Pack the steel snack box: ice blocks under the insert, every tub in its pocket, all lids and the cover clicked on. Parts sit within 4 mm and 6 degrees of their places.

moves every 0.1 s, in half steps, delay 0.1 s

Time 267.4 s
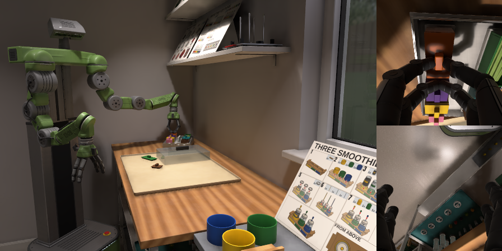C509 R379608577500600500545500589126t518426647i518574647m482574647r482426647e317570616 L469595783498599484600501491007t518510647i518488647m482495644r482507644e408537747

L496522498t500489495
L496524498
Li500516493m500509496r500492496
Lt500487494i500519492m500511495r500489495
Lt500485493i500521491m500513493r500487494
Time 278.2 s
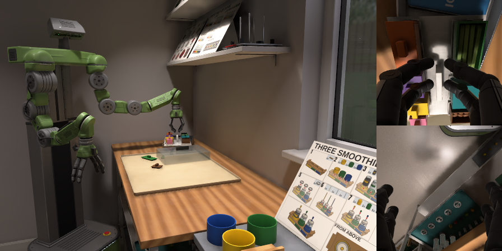C509 R379608577500600500545500589126t518426647i518574647m482574647r482426647e317570616 L476588759502600499600498501014t518515646i518485646m482484646r482515646e406544728

L493504602501512502500
L492508592503510500500
L493512573503510500500
L495512546
L497506520
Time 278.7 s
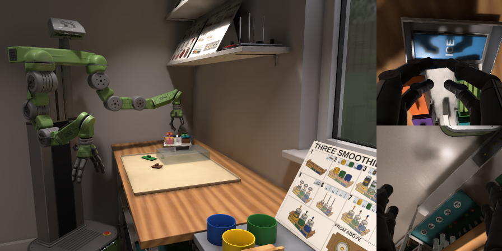C509 R379608577500600500545500589126t518426647i518574647m482574647r482426647e317570616 L475591783499600499600500490016t518516646i518484646m482484646r482516646e410537742

hold
hold
L498496497
L500508503500502500500
L503526510500502503500
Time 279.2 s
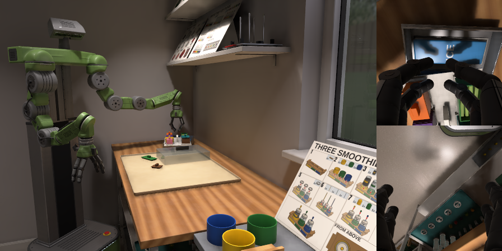C509 R379608577500600500545500589126t518426647i518574647m482574647r482426647e317570616 L475591784500600500599500490016t518516646i518484646m482484646r482516646e410537743

L505544514501500504500
L503558510
L501558504
L498544501
L497528500
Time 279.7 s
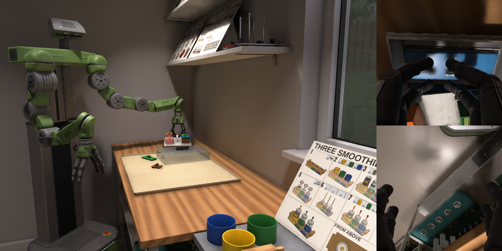C509 R379608577500600500545500589126t518426647i518574647m482574647r482426647e317570616 L477605787497600500599503489016t518516646i518484646m482484646r482516646e413539745

L496518498
L497510500
Lm500499500
Lm500499501
Li500499501
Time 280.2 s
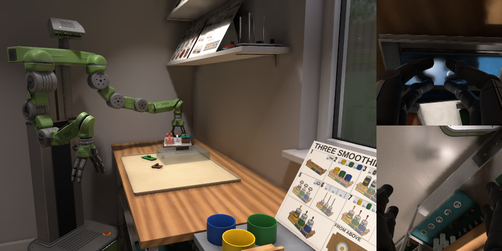C509 R379608577500600500545500589126t518426647i518574647m482574647r482426647e317570616 L476608787498600500599502489016t518516646i518484646m482484646r482516646e413541745

hold
L499506498
Lm500499501
L502508499i500499501
L504508499
hold
